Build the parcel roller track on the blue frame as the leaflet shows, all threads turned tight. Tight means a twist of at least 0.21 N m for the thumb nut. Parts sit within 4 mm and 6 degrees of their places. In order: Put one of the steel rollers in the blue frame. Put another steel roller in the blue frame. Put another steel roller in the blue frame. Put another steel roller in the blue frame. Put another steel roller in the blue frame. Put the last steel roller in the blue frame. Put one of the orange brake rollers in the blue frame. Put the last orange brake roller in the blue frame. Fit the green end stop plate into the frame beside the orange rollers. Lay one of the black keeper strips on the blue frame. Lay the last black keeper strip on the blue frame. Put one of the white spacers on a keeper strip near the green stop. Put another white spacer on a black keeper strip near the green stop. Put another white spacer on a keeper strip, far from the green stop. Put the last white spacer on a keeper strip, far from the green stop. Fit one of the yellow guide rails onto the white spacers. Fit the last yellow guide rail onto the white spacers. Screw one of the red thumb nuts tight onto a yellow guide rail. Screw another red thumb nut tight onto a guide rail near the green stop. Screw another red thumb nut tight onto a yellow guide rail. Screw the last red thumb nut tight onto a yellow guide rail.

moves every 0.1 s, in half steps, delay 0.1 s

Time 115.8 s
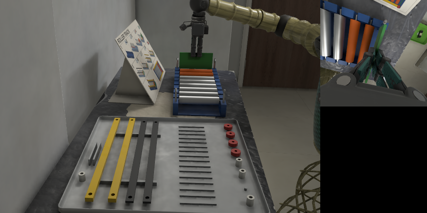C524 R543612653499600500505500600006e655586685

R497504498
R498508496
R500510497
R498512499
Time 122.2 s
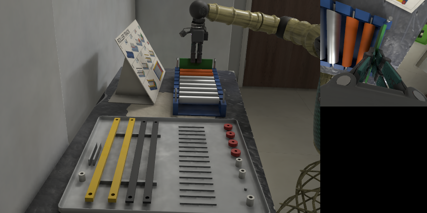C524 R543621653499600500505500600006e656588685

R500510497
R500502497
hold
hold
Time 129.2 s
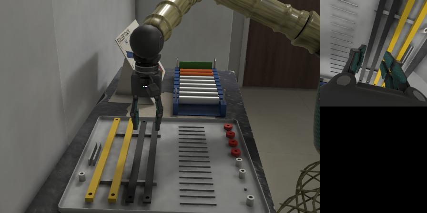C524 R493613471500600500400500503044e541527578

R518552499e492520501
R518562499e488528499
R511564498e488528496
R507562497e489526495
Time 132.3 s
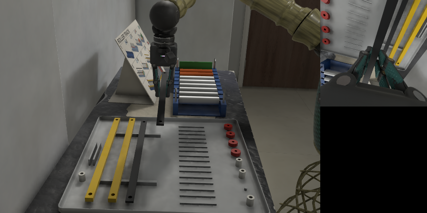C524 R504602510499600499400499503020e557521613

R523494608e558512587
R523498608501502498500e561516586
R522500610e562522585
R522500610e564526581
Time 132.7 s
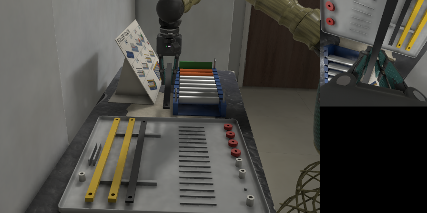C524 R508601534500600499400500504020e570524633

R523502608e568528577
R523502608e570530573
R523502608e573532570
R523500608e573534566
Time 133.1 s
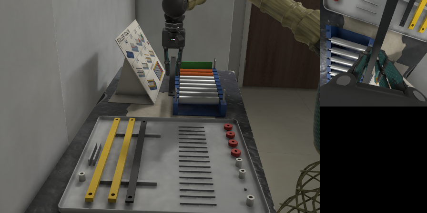C524 R513601558500600499400500504020e585530651

R523502608e573538560
R521500607e572544557
R521502607
R521504607
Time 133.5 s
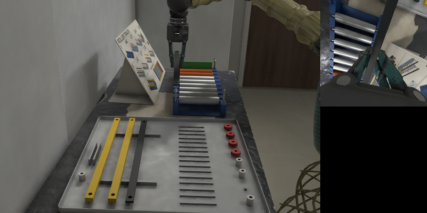C524 R517601581500600499400500504020e601539665

R519512596
R517522579
R511532553503502500500
R506538526
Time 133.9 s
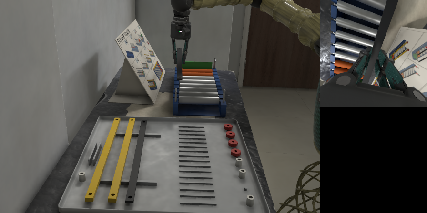C524 R521604601500600499400500504020e616548674

R501530508
R500516500
hold
hold
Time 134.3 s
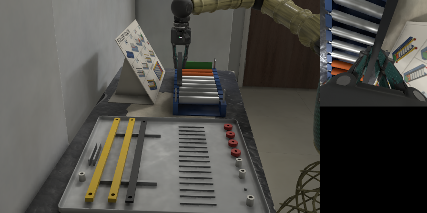C524 R521610603500600500400500505020e618551676

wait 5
R500498497
hold
hold
hold
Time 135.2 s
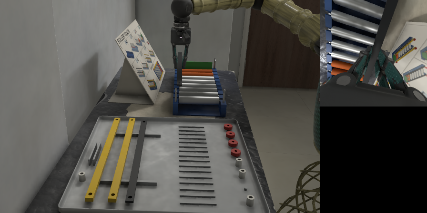C524 R521610603500600500400500505020e617551675

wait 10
R498502499
R493504500e494510501
R487510501e491506499
R487516501
R491514499
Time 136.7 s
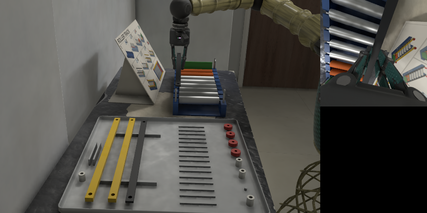C524 R520611603500600500400500505020e616551675

R496512499
R500508500
R500506500
R501502498
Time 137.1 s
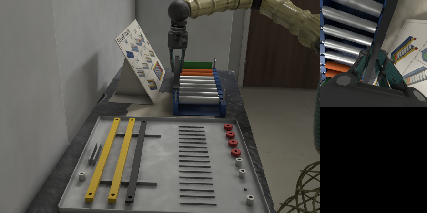C524 R518614603500600500400500505020e615551675

hold
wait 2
R500500500
R500504500
R501506498
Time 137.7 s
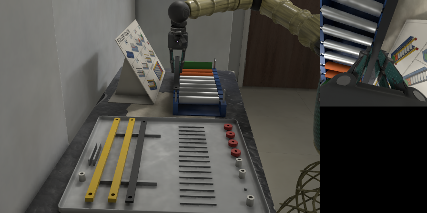C524 R518615603500600500400500505020e615552675

R501508498
R501508498
R500508497
R498506499
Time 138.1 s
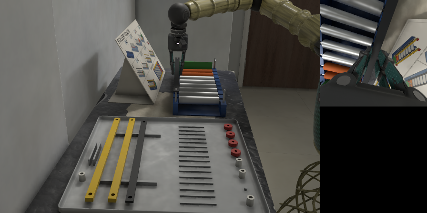C524 R518617603500600500400500505020e615552675

R500504500
hold
hold
hold
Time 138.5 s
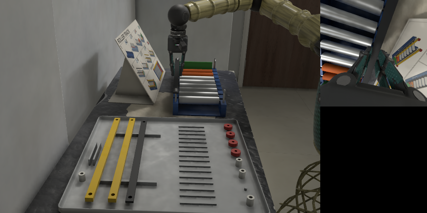C524 R518618603500600500400500505020e615552675

R500500497
R498504499
R498510499
R501518498
R501526498
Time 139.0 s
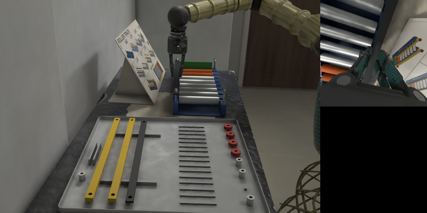C524 R518620603500600500400500505020e615552675

R501528498
R501520498
R501510498
R501504498
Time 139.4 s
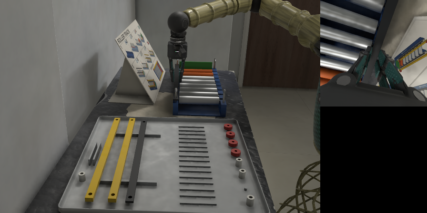C524 R518625603500600500400500505020e614553675

hold
hold
hold
R501498498500500500530
hold
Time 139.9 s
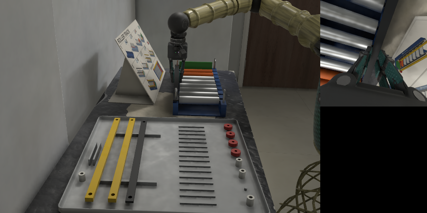C524 R518625603500600500400500505020e614554675

hold
hold
hold
hold
R500494500
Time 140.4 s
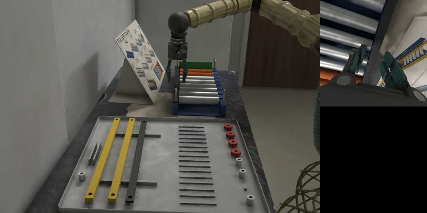C524 R518625603500600500400500505050e614554675

R500488500
R500470497
R499446492e501488498
R494432474e487478491
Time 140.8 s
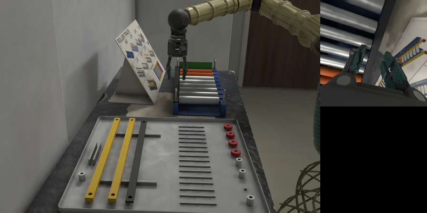C524 R518621603500600500400500505050e615553675

R486430448e465460477
R476440424e446450466
R473456408e433450456
R471470400e428450450
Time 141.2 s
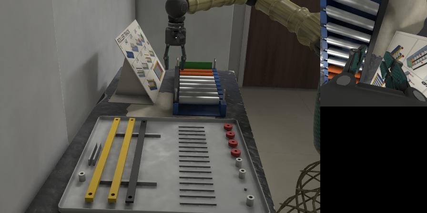C524 R515607590500600500400500505050e608545670

R469482396e426456446
R469488396
R469494396499498502500
R471496397e430470437
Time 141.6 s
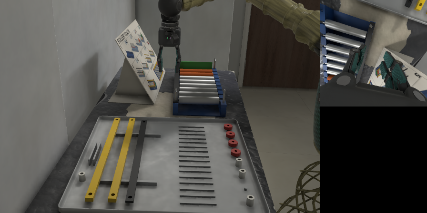C524 R508603568500600501400500505050e591535658

R472498396e429476431
R469500396e431476428
R468500398e434478425
R469500396e435484423
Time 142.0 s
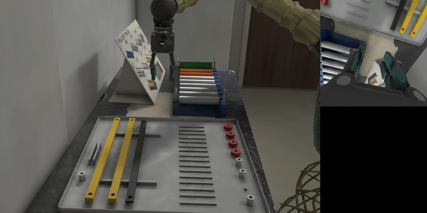C524 R502603545500600500400500504050e576528642

R471500397e439486421
R471500397e441486415
R469498396e445488416
R471498397e449492414
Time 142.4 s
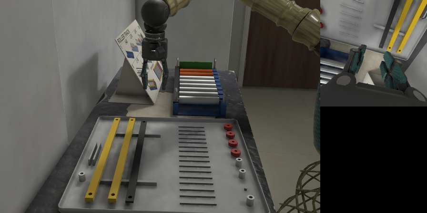C524 R496603522500600500400500504050e562524623

R470500399e452496413
R470500399e454500410
R469498396499498502500e457502407
R471500397e459504406
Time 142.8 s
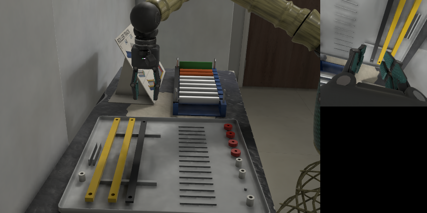C524 R489603499500600500400500504050e551523603

R470502399e465504405
R472508406e469510410
R475518415e472518420
R482528440e478520442
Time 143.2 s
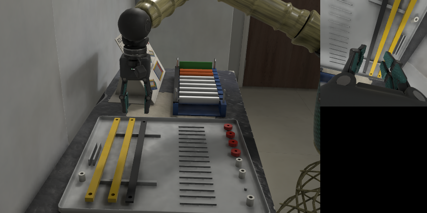C524 R484604477500600500400500503050e543525582

R490538470e485522469
R494534491
R498520499
R500508500
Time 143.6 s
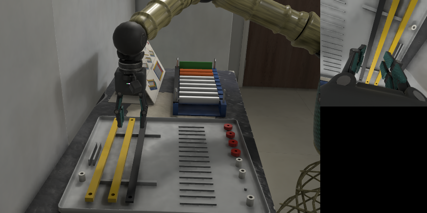C524 R481611471500600500400500503050e540529574

R502504501
hold
hold
hold
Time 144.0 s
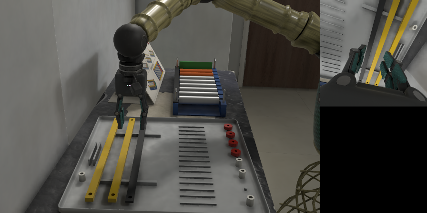C524 R482612471500600500400500503050e540529574

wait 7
R500500500
hold
hold
R504506501500500500482
R507516500
R514536501500500497500
R520554500e491524506
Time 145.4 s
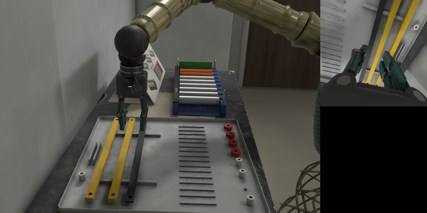C524 R482614471500600500400500503035e540530574

R517564500e490530507
R511564498e489532502
R507562497
R501554498
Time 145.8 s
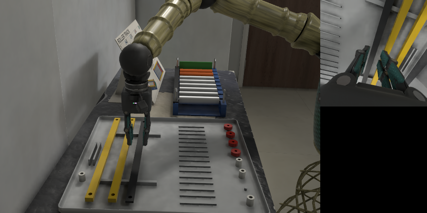C524 R486627471501600500400501503032e537536575

R500538500
R500522500
hold
R501500498
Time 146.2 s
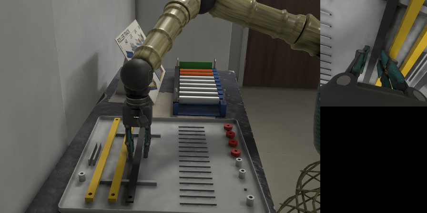C524 R486636471501600500400501503032e536539574

hold
hold
R500500500500498500468
hold
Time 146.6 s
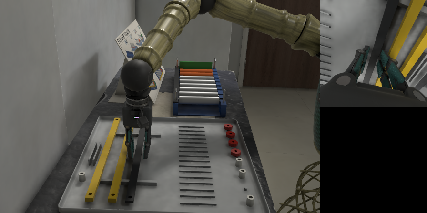C524 R486636471501600500400501503032e536539573

hold
hold
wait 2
R500490500
R500480500
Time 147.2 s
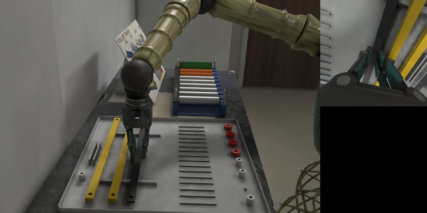C524 R486636471501600500400501503020e536539573

R503456502e507482510
R505434506e513472517
R516420522e521460532
R526414539500502500500e530452551
